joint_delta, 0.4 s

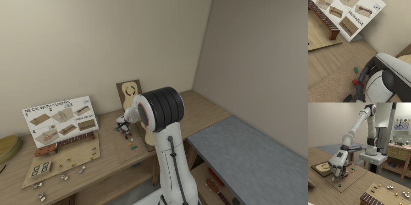R joints -4 19 117 45 14 -64, 645 93 23, 0 0 -100, 95 32 -1, 0, tips 24 51 155, 26 80 157, 9 62 93, -14 58 83, -31 58 75. Torso joints 522. Base. Camera 21 119 725, 74 -35 -58, -43 -90 0

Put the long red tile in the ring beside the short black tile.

R519465519312495747500t502510496i502491495m500503497r499502497l500500498 B500500500
